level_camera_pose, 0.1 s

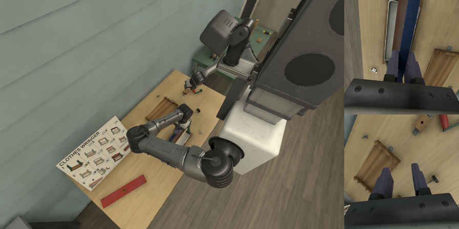R 167 973 868, -26 91 34, 95 18 25, 38. L 82 974 492, -15 97 -20, -81 0 59, 15. Base. Camera 1203, 4 85 53, 100 -4 0
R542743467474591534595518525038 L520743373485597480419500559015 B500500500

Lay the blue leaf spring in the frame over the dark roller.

L520747372487597481419500559001
